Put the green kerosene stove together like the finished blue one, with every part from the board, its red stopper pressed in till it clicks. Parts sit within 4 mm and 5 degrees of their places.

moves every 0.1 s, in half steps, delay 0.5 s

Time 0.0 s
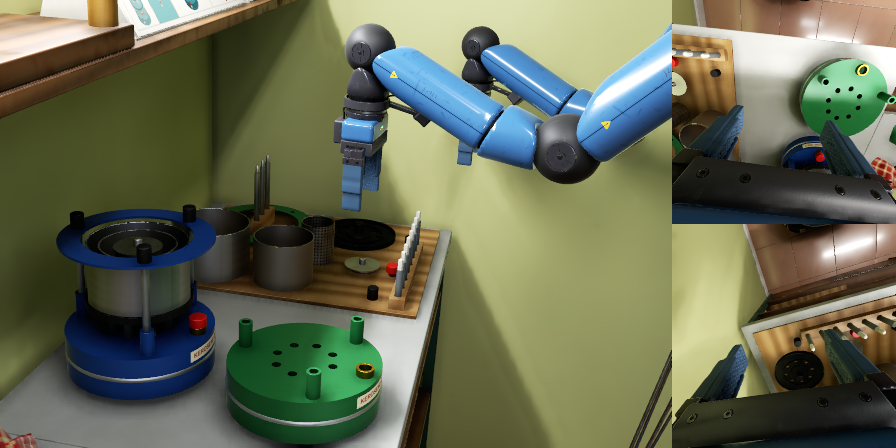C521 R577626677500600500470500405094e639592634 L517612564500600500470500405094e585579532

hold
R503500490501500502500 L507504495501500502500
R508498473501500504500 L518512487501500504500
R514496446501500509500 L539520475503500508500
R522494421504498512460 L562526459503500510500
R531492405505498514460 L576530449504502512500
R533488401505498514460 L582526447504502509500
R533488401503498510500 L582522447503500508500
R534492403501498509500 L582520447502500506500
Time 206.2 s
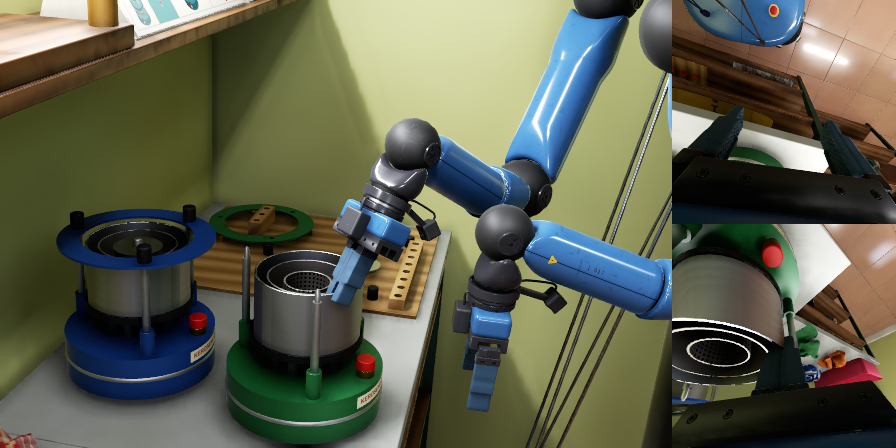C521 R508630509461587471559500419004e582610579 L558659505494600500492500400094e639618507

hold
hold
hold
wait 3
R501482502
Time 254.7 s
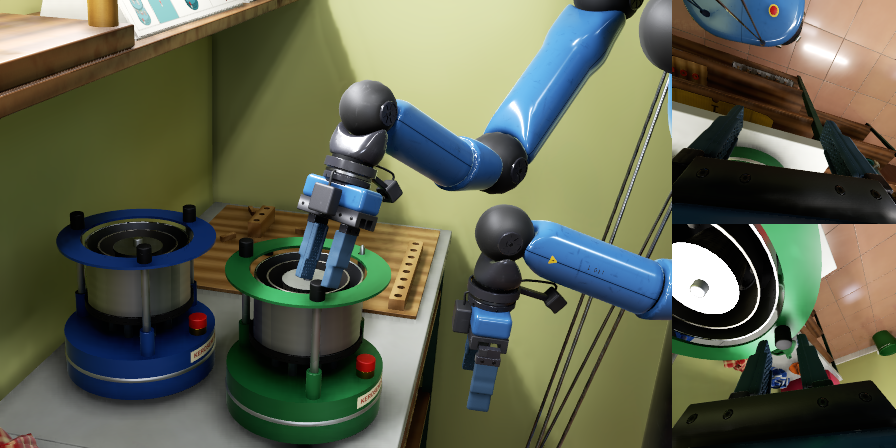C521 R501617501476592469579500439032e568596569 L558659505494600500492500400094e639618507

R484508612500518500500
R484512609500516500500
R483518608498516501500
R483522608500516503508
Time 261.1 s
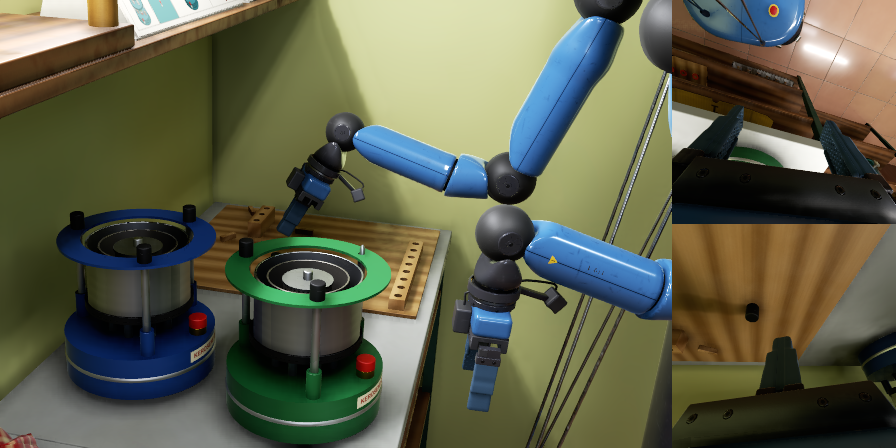C521 R484655634452587492518501402000e588619620 L558659505494600500492500400094e639618507

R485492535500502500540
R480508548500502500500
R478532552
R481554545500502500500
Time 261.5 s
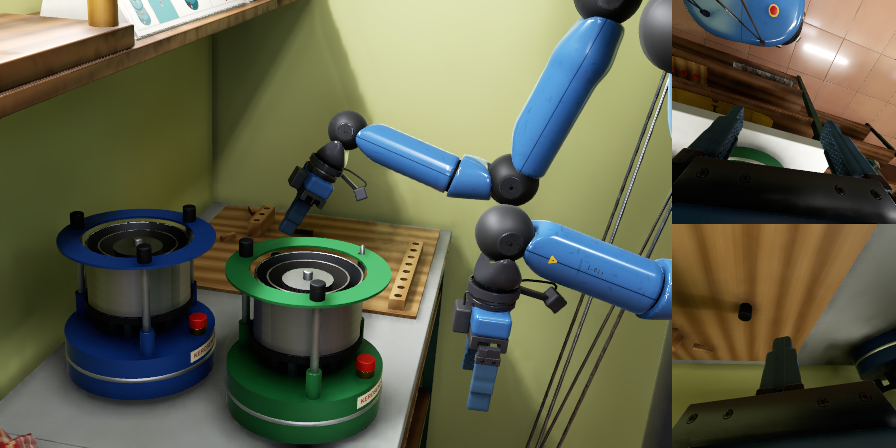C521 R483655634452587491518500402000e588619621 L558659505494600500492500400094e639618507

R488556528
R495542513500502500500
R500524503
hold
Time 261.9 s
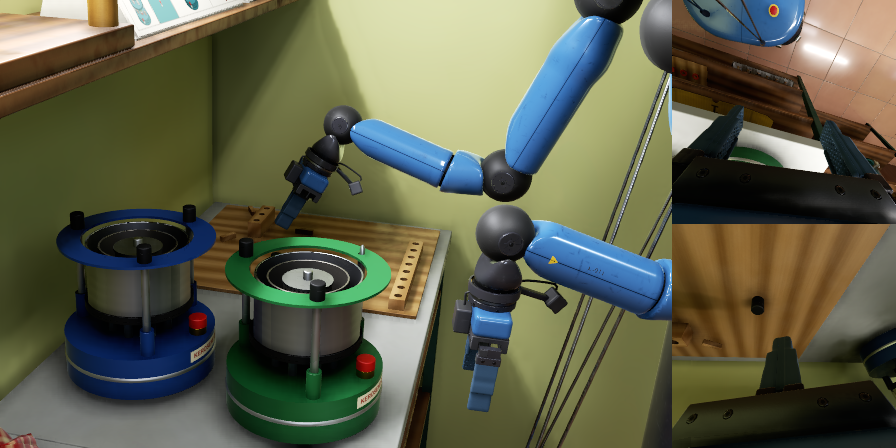C521 R481655641452587492517500401000e584617623 L558659505494600500492500400094e639618507

R502502499
hold
hold
R501510502
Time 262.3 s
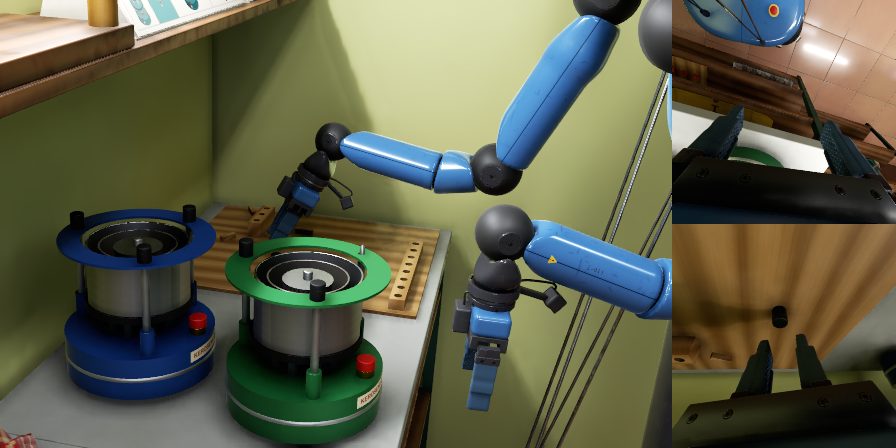C521 R478666648452587492516500401038e581616626 L558659505494600500492500400094e639618507

R501522502
R501532502
R501536502
R500532500
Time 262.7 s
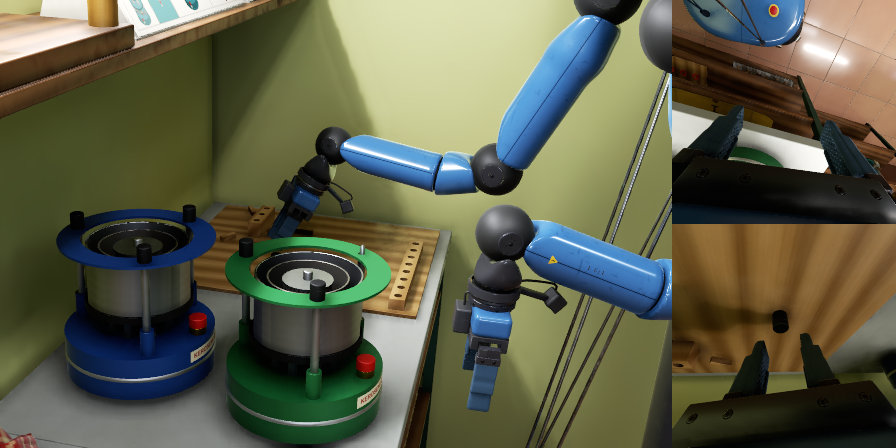C521 R478667647452587492515500401040e581616626 L558659505494600500492500400094e639618507

R500520500
R500508500
hold
hold
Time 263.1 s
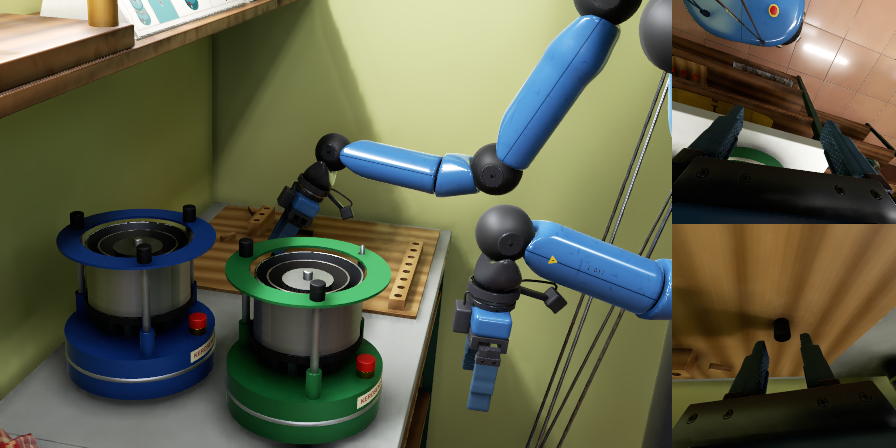C521 R478673648452587492515500401040e581616626 L558659505494600500492500400094e639618507

R502500499500500500460
hold
hold
hold
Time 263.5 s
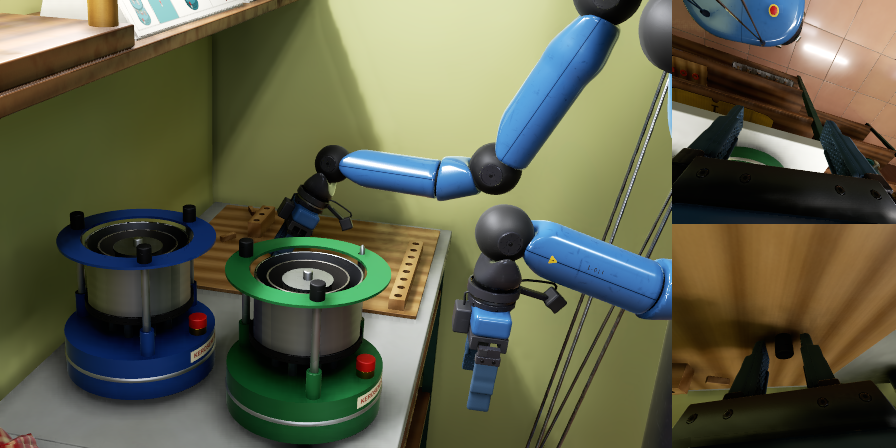C521 R478677648452587492515500401040e581616626 L558659505494600500492500400094e639618507

hold
hold
hold
hold
R500488500
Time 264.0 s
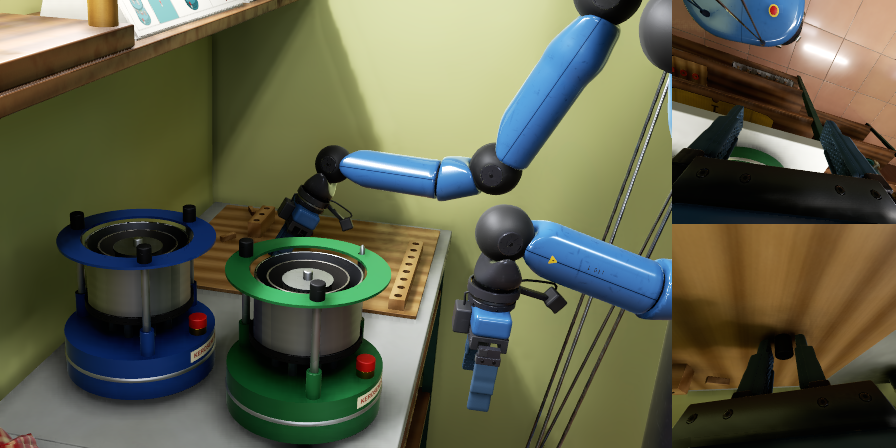C521 R478677648452587492515500401022e581616626 L558659505494600500492500400094e639618507

R500474497
R506466484500498500500
R513464464
R522454441500496500500
R527446424500494500500
R530444415500492500500
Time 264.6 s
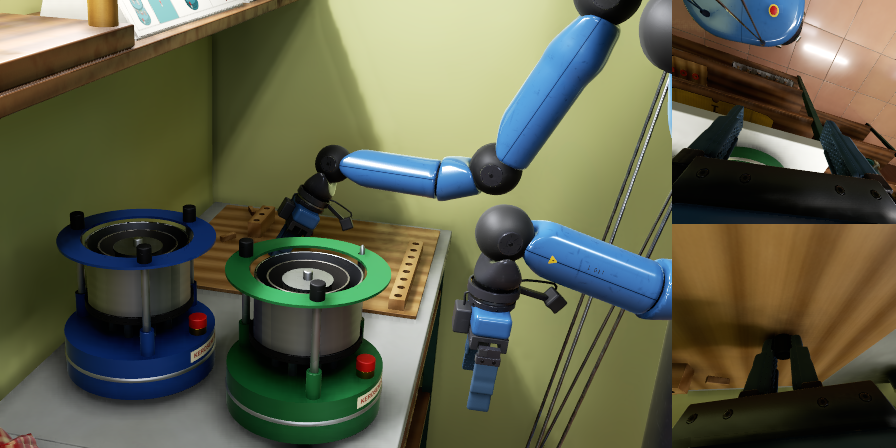C521 R478676648452587492515500401020e581616626 L558659505494600500492500400094e639618507

R529444413500492500500
R529444413499492498500
R528446412499492498500
R526446413500492500500
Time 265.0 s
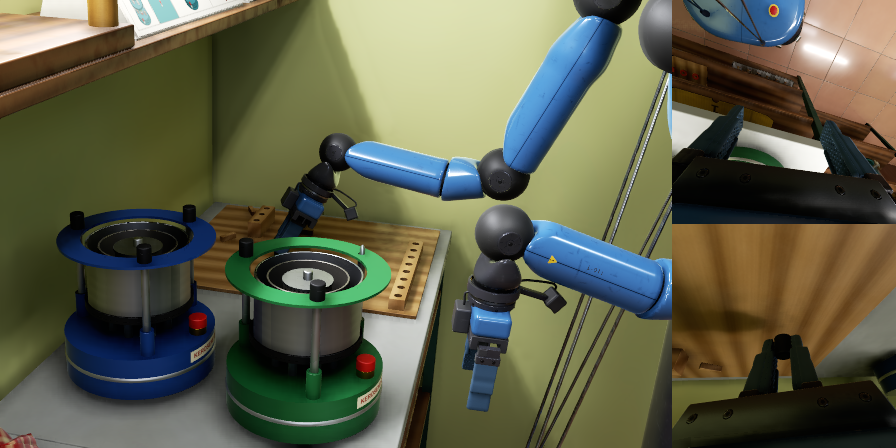C521 R481666638452587492518500402020e588619621 L558659505494600500492500400094e639618507

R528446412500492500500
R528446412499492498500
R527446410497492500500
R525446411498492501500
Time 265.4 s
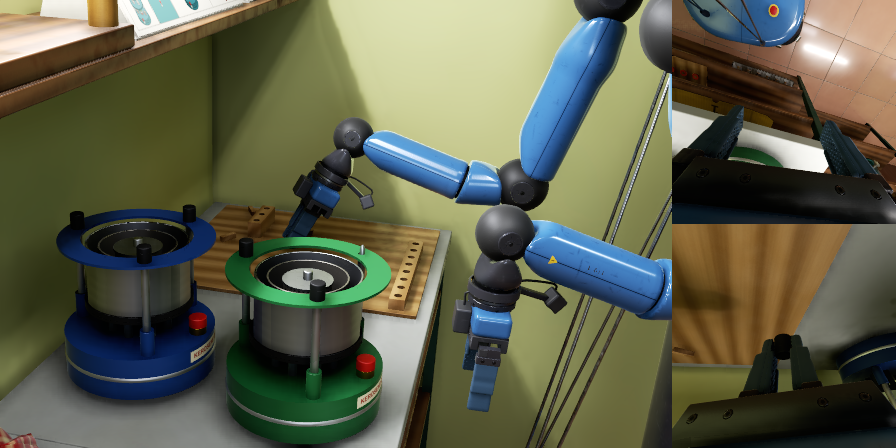C521 R487655621453588489522500403020e592621617 L558659505494600500492500400094e639618507

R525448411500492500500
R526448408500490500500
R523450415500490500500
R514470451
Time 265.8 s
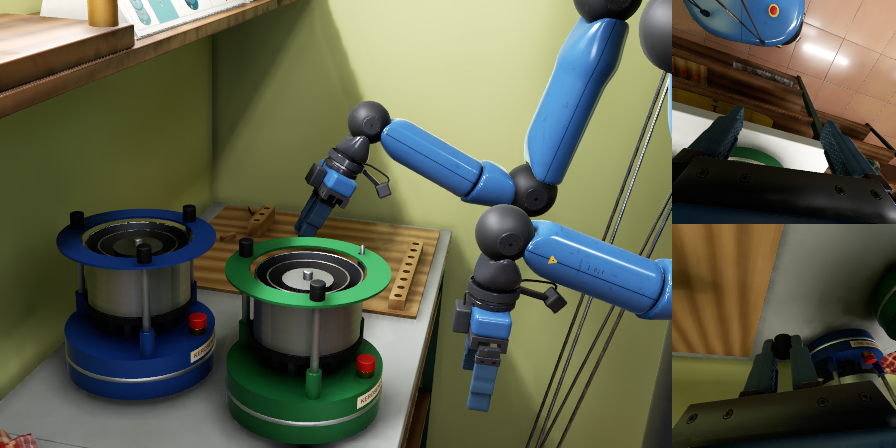C521 R494643602454588487528500404020e595621613 L558659505494600500492500400094e639618507

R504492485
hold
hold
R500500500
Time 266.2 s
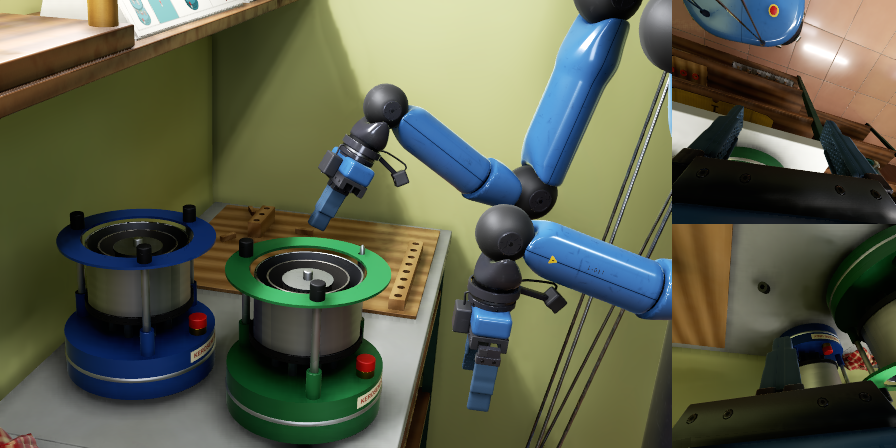C521 R500632582454587484534500406000e593621608 L558659505494600500492500400094e639618507

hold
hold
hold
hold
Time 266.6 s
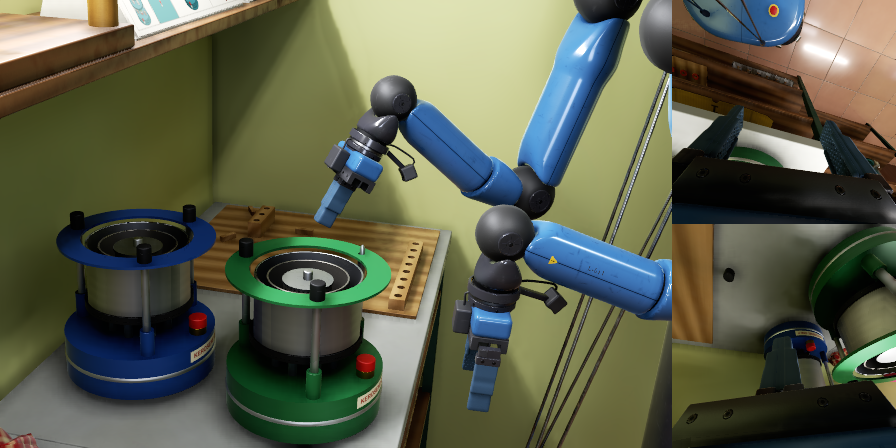C521 R502628576455588483536501407000e592620606 L558659505494600500492500400094e639618507

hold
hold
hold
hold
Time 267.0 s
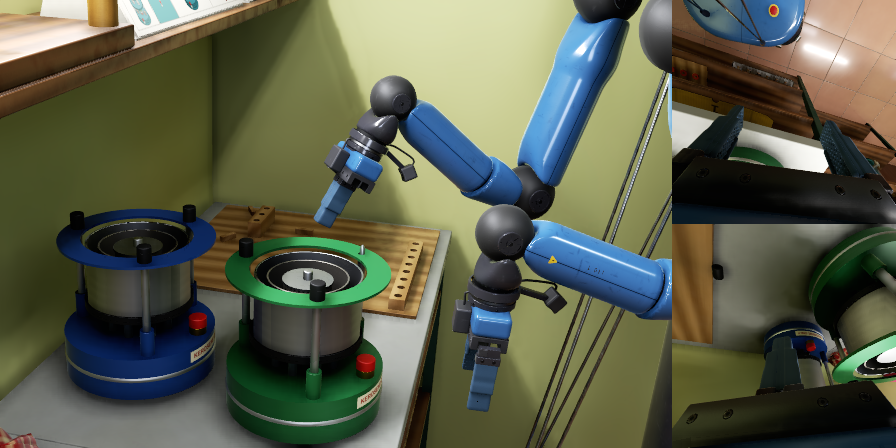C521 R502628576455588483536500407000e592620606 L558659505494600500492500400094e639618507

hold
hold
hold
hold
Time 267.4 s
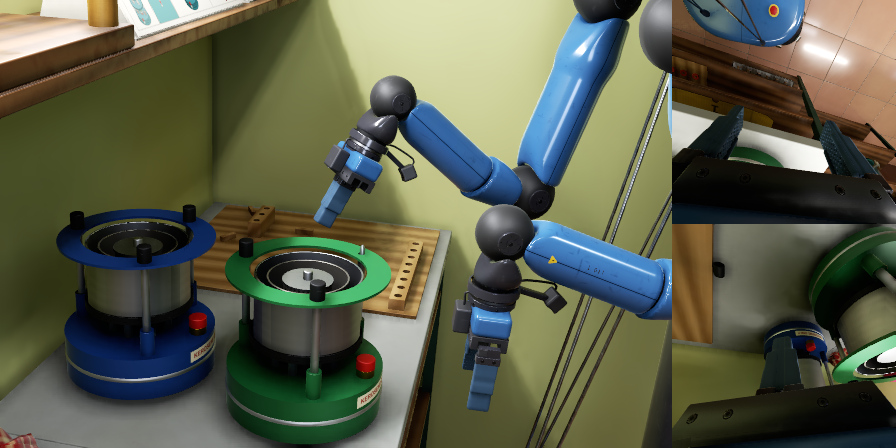C521 R501628576455588483536500407000e592620606 L558659505494600500492500400094e639618507

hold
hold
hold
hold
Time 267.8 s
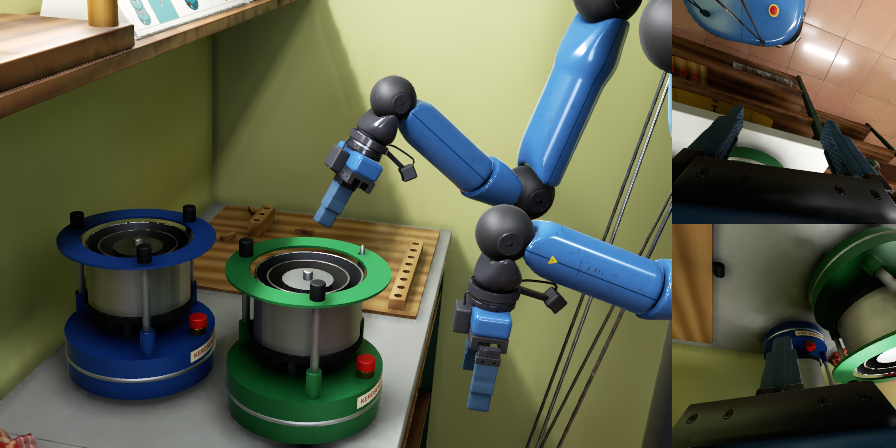C521 R501628576455588483536500407000e592620606 L558659505494600500492500400094e639618507

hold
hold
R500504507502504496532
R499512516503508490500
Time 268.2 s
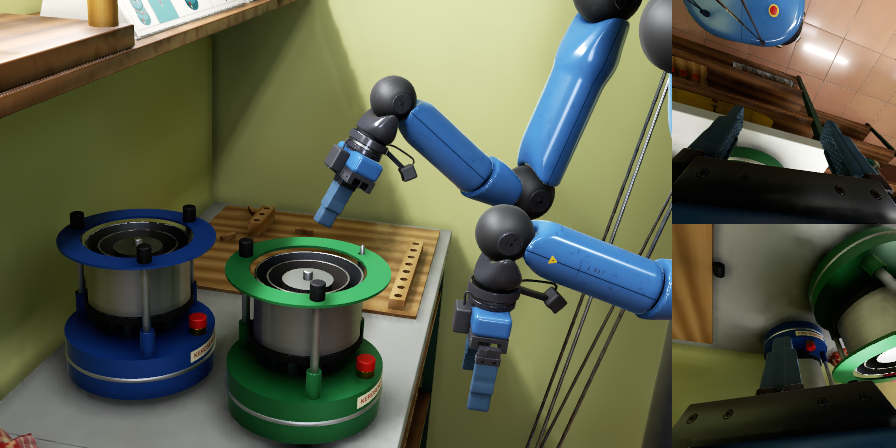C521 R501628576455588483536500407000e592620606 L558659505494600500492500400094e639618507

R495524528506514484500
R492536540507520475500
R489542547508522473500
R489544547506522474500
R487548548505522472500
R486552546503522473500
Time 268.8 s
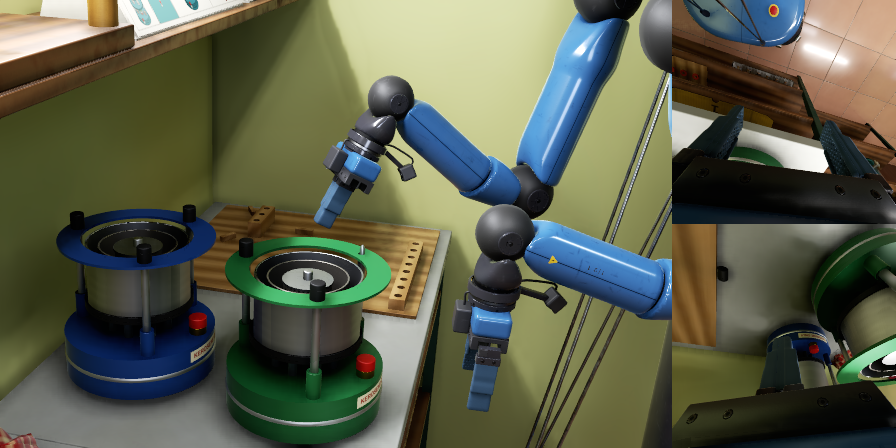C521 R501629578457589485533500406000e591620606 L558659505494600500492500400094e639618507

R488556545503522473500
R488560542502522472500
R486564539500522473500
R487568536499522474500
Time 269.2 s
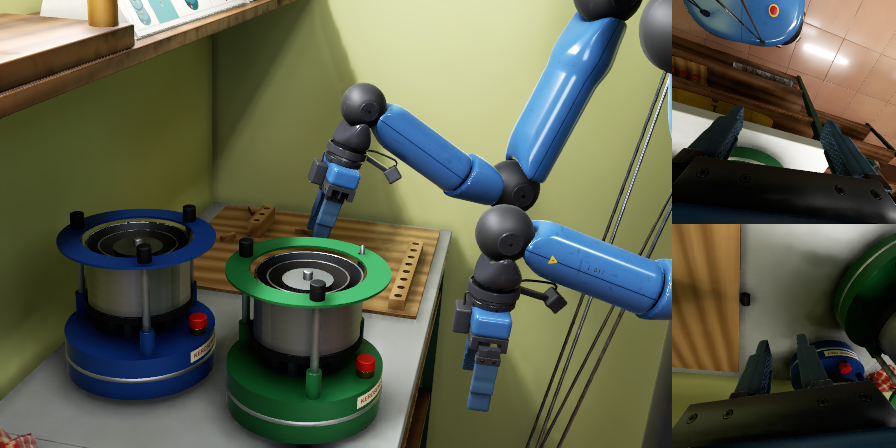C521 R499638587474596495518500402032e584618606 L558659505494600500492500400094e639618507

R490568531497520475500
R492566523498518480500
R495550513498512487500
R497532507499508491500
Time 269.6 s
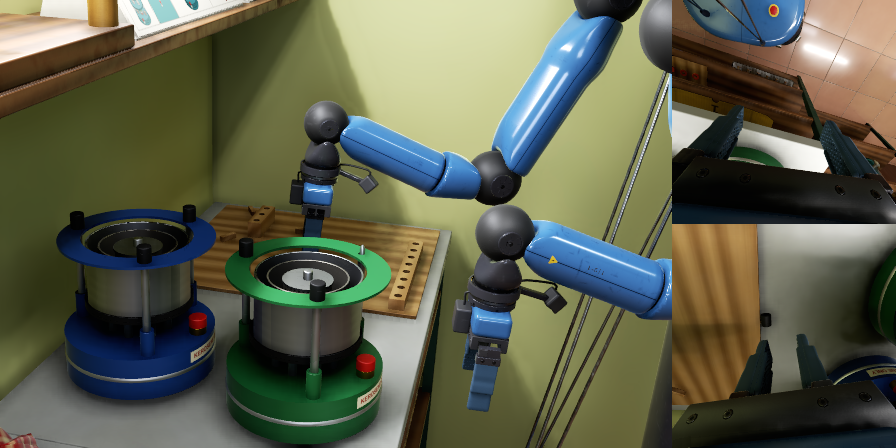C521 R496652598497600500499500400032e573613608 L558659505494600500492500400094e639618507

R501516504
hold
hold
R502498499
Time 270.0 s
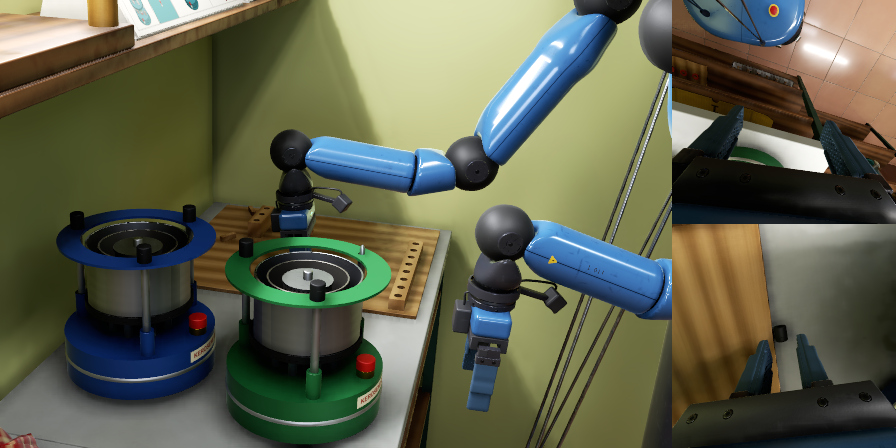C521 R494667604515599498485500401032e564607610 L558659505494600500492500400094e639618507

R502500499500500500496
R498504501
R497508502
R497510502
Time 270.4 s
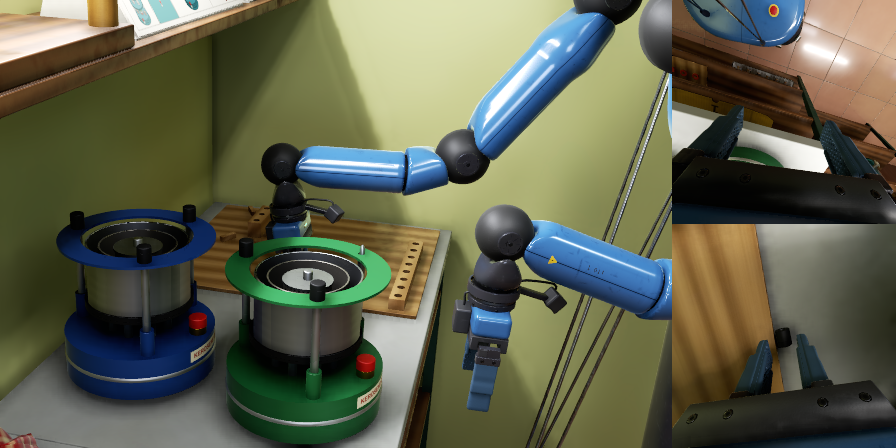C521 R493670605517598497482500402032e563606611 L558659505494600500492500400094e639618507

R498510501
R500510500
R500510500
R500510500
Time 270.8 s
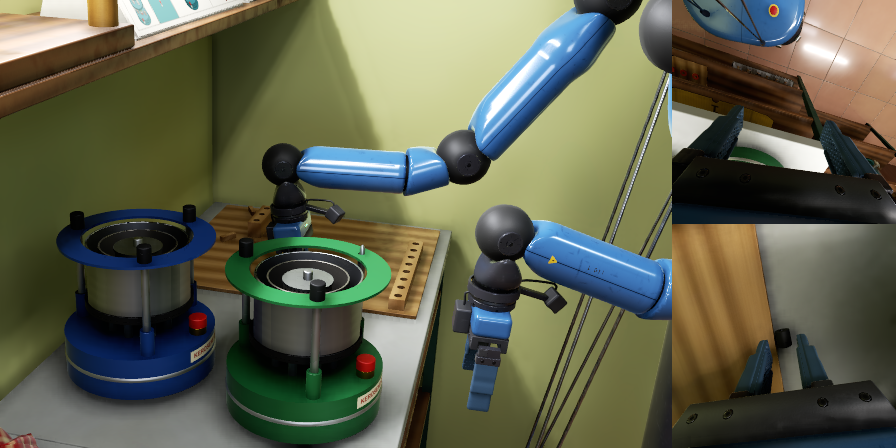C521 R493671605517598497482500402032e563606611 L558659505494600500492500400094e639618507

R500510500
R500510500
R500508500
R500508500
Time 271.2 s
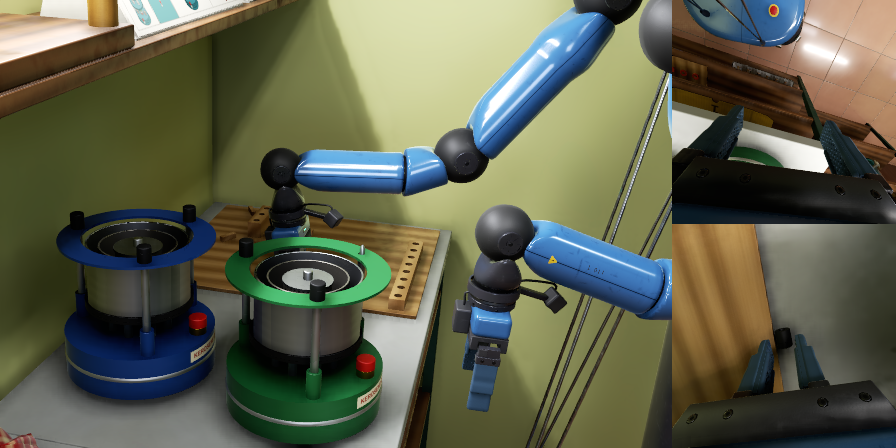C521 R493673605517598497482500402028e562606611 L558659505494600500492500400094e639618507

R500510500
R500510500
R499506496
R499502491
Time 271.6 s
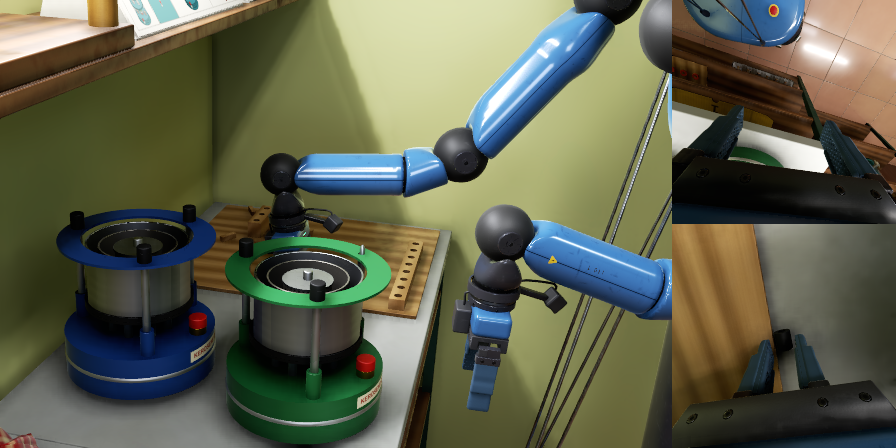C521 R493675605517598497482500402028e562606611 L558659505494600500492500400094e639618507

R497500490
R497500490
R497500490
R499500488
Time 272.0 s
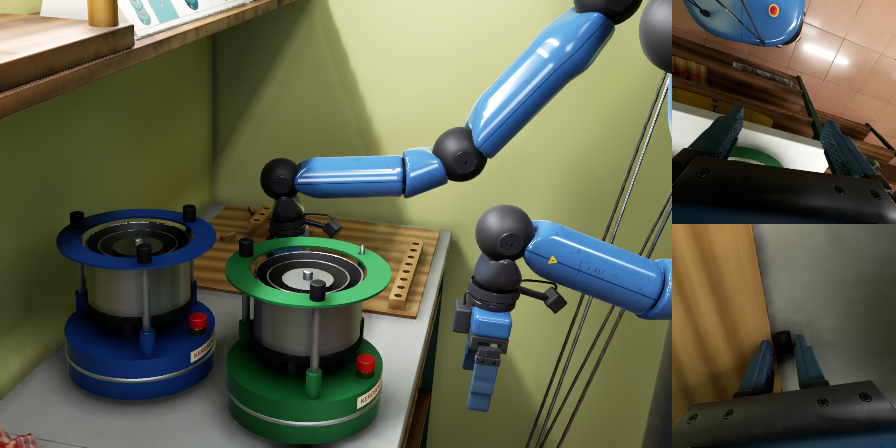C521 R493678605517598497482500402028e561605611 L558659505494600500492500400094e639618507

R500502493
R500506497
R500508500
R500508500
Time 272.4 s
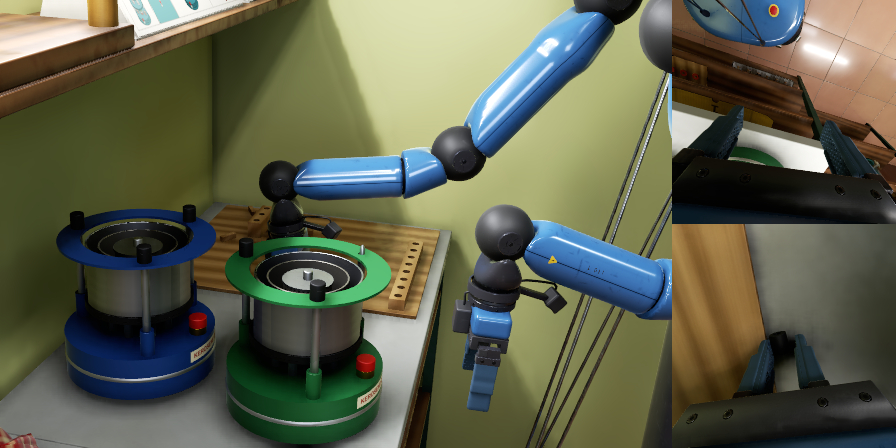C521 R492678603517598497482500402028e561605610 L558659505494600500492500400094e639618507

R501506502
hold
hold
hold
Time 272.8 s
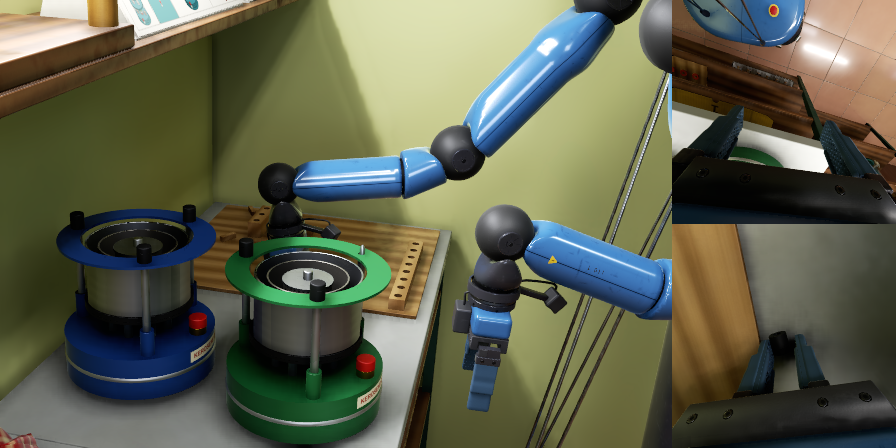C521 R492679601517598497482500402028e560604609 L558659505494600500492500400094e639618507

hold
hold
R500500500500500500472
hold
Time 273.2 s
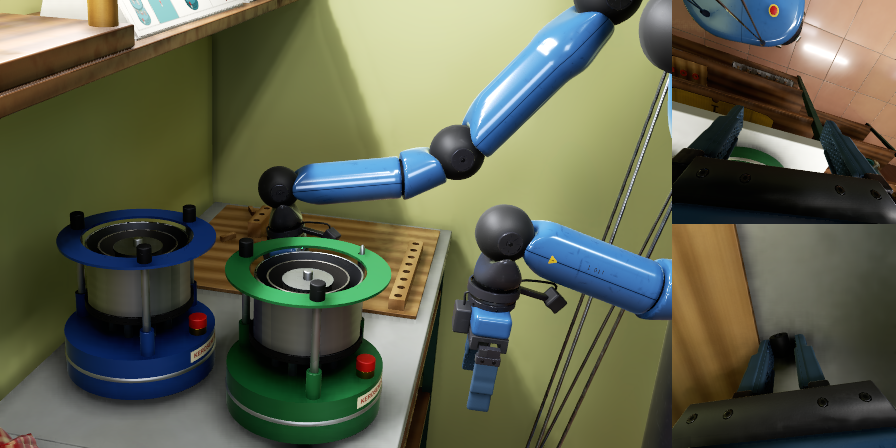C521 R492680602517598497482500402028e560604609 L558659505494600500492500400094e639618507

hold
hold
hold
hold
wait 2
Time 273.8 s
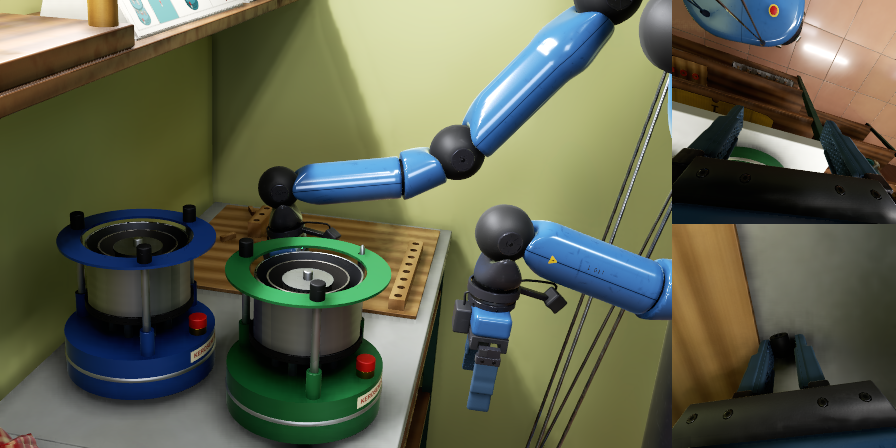C521 R492680602517598497482500402028e560604609 L558659505494600500492500400094e639618507

R500484500
R500468497501498502500
R503456493501496509500
R505448487502492513500
R508442477502488520500
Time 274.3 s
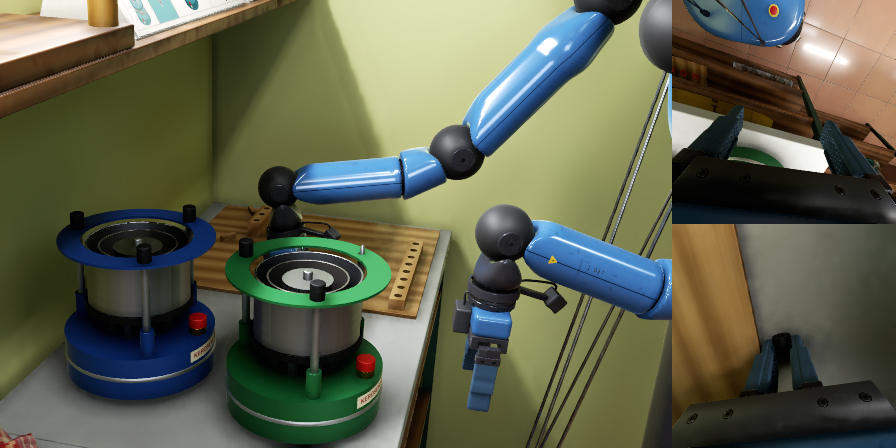C521 R492680602517598497482500402020e560604609 L558659505494600500492500400094e639618507

R511438470502484528500
R513438466502482530500
R514438461502482530500
R514440458502484530500
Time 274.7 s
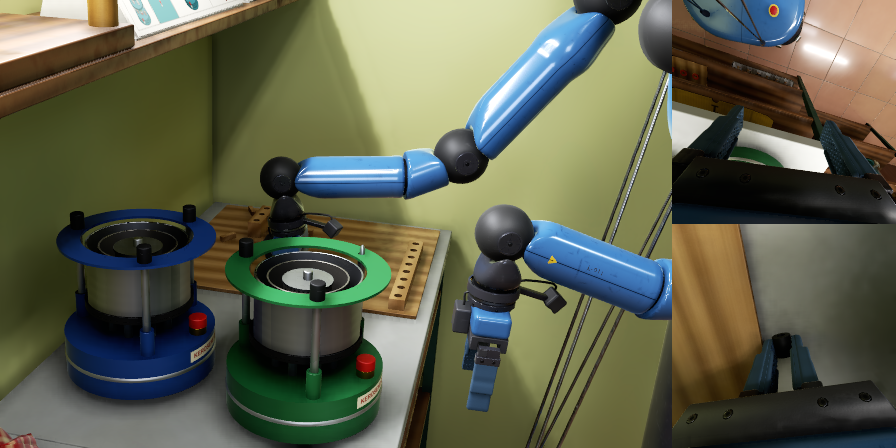C521 R492674601514599498484500401020e563607609 L558659505494600500492500400094e639618507

R516442457499484530500
R515442455498482531500
R515442455498482531500
R517444454496484530500
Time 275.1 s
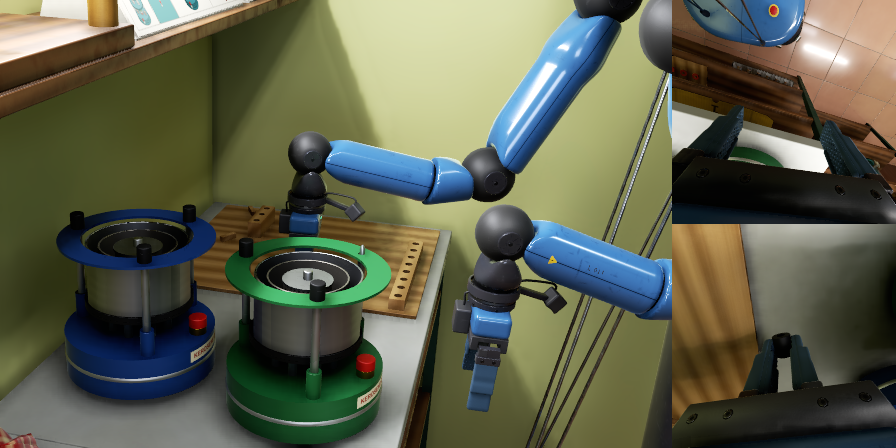C521 R494661595495600500495500400020e576614607 L558659505494600500492500400094e639618507

R518446453495484531500
R519448450495482531500
R519448450494482529500
R517448451492484530500
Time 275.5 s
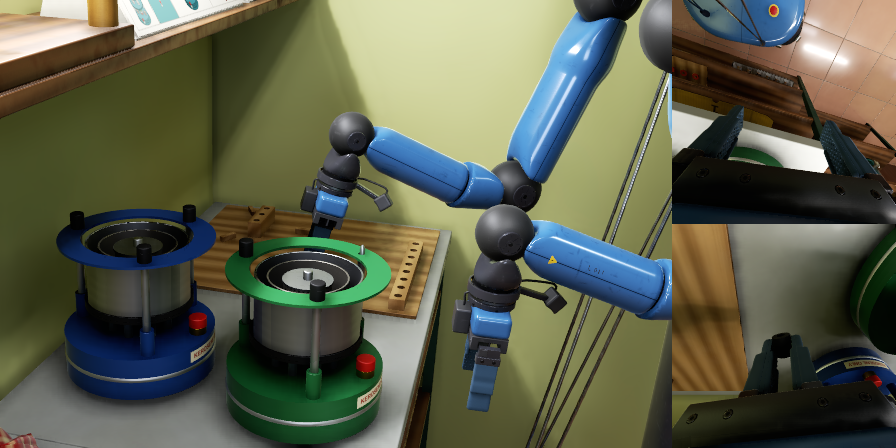C521 R498646584469595497510500400020e590619606 L558659505494600500492500400094e639618507

R517450451491484529500
R520454452491484529500
R521456451489482530500
R520458452488482531500
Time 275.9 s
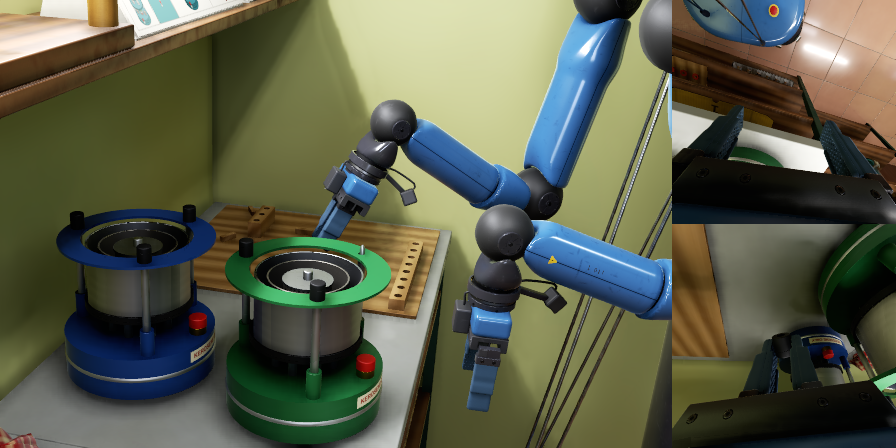C521 R502634574449585488523500403020e599622607 L558659505494600500492500400094e639618507

R518460453486484529500
R518464453487484526500
R518470453487482526500
R518474456485482528500
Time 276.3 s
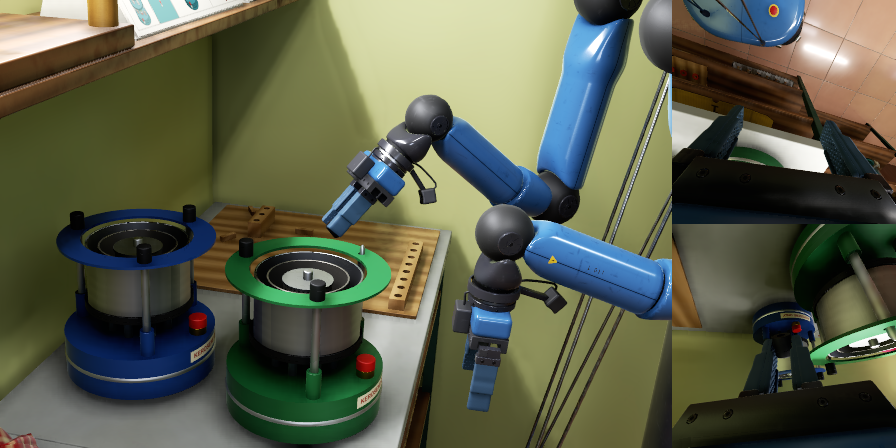C521 R506624563434571476534500406020e607623609 L558659505494600500492500400094e639618507

R517478458484484529500
R517486461482484527500
R517494466483484524500
R513502474483486522500
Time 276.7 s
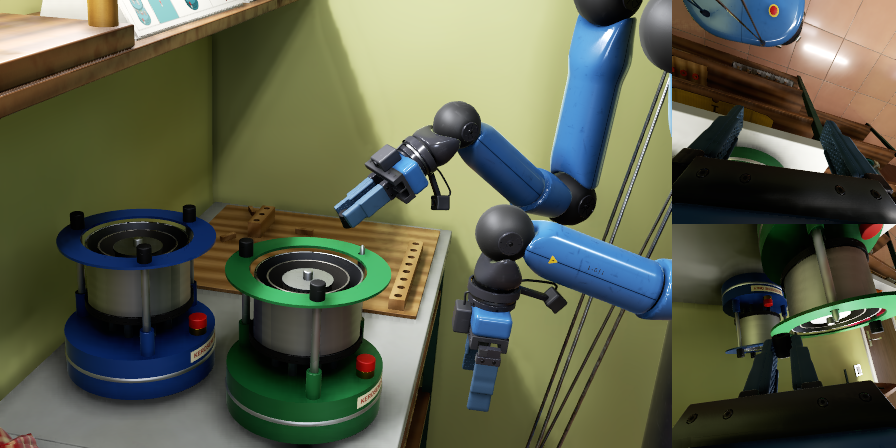C521 R510616554425555463544500410020e613624612 L558659505494600500492500400094e639618507

R508510480487488516500
R503516490493494510500
R500518497496498505500
R502512499
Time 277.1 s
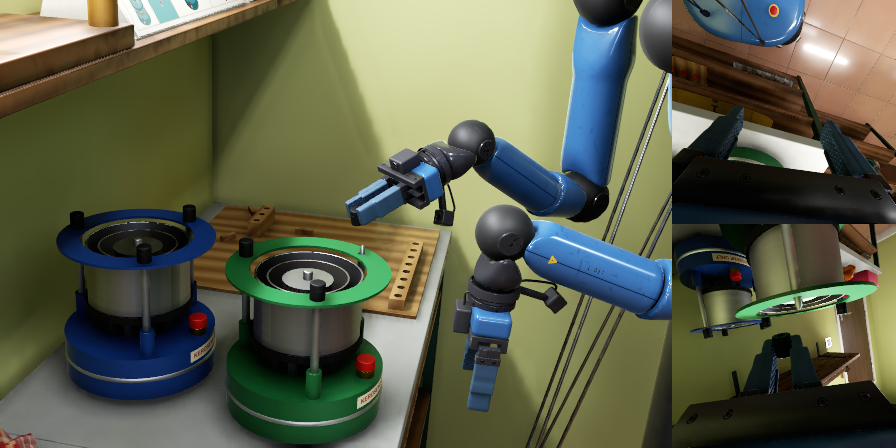C521 R514611544422534448555500417020e620624617 L558659505494600500492500400094e639618507

hold
hold
hold
R500500500
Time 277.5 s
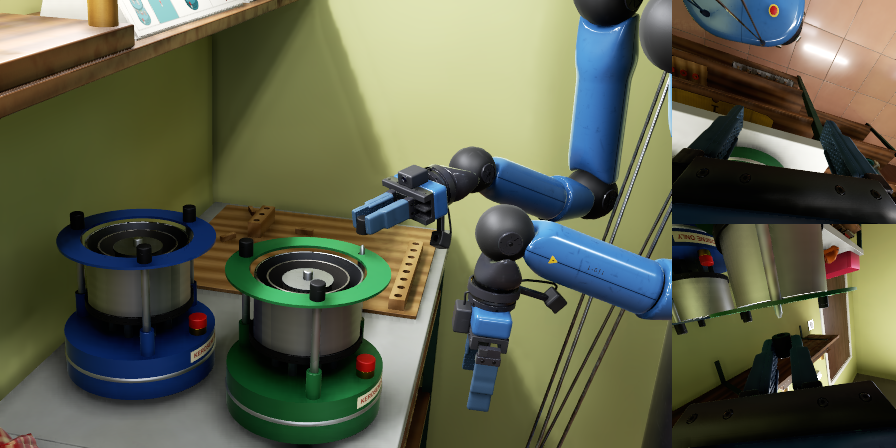C521 R516614540423518439562500422020e625623620 L558659505494600500492500400094e639618507

R500504497
R502506496
R500508497
R500510500
R500510500
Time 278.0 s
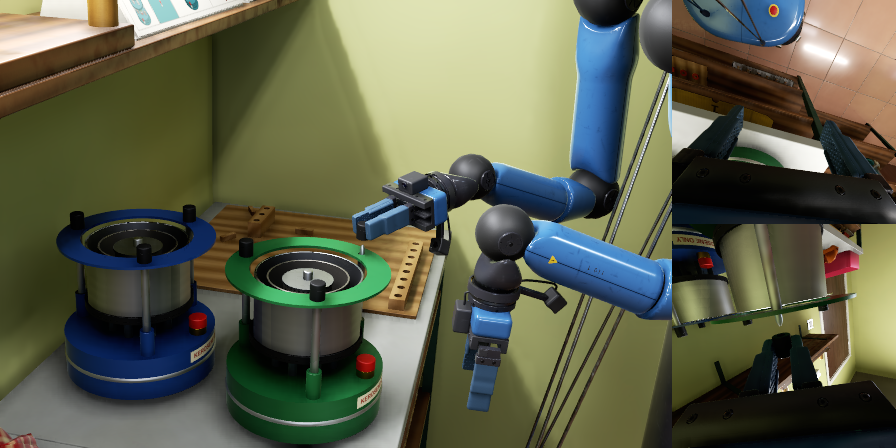C521 R516615540423518439562500422020e625623620 L558659505494600500492500400094e639618507

R500510500
R500510500
R500508500
R500508500
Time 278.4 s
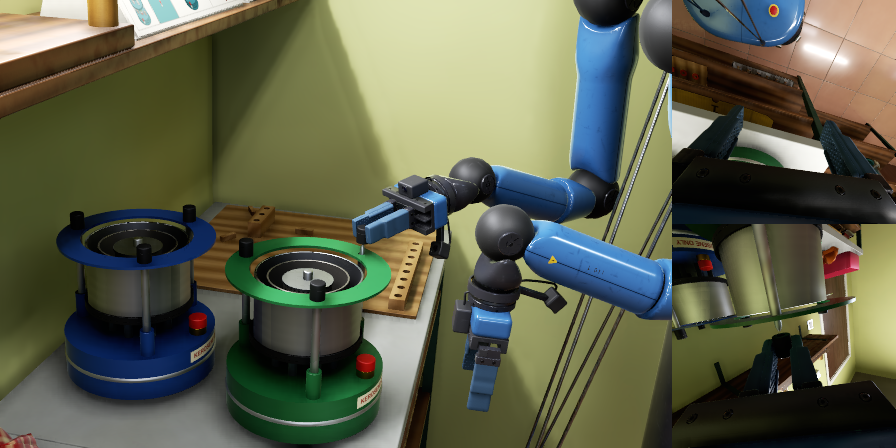C521 R516617539423518439562500422020e625623620 L558659505494600500492500400094e639618507

R500510500
R500510500
R500506500
hold
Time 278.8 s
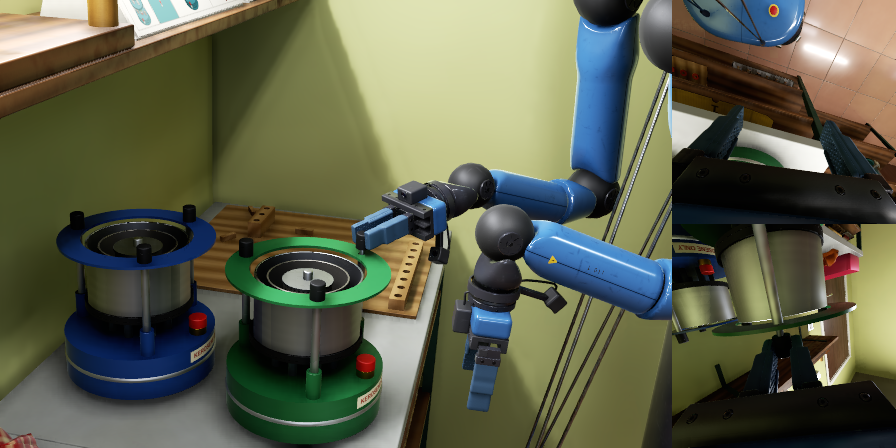C521 R516619539423518439562500422020e626623620 L558659505494600500492500400094e639618507

hold
R502500499500500500512
hold
hold
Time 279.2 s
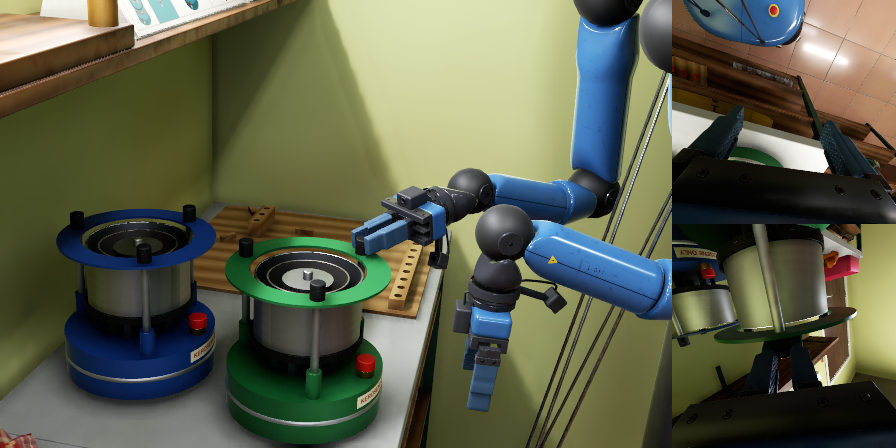C521 R516621539423518439562500422020e626623621 L558659505494600500492500400094e639618507

hold
hold
R500500500
hold
hold
